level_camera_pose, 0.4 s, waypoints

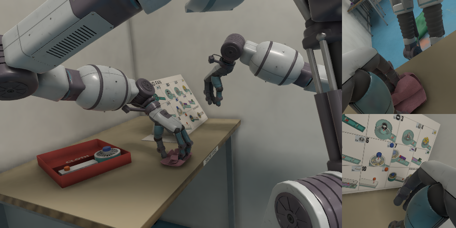R 176 198 1111, 0 100 1, -38 -1 92, 32, tips 22 32 153, 30 84 155, 6 84 154. L -24 333 861, 2 100 0, -89 2 46, 48, tips 21 -24 153, 30 -93 155, 6 -93 155. Base. Camera 358, -2 21 98, 100 8 0
R544550528500600501462499592032t500500500i500500500m500500500 L494583465502600500411502546048t500500500i500500500m500500500 B500500500

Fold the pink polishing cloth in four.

R544549528 L491580467493600505411491546049
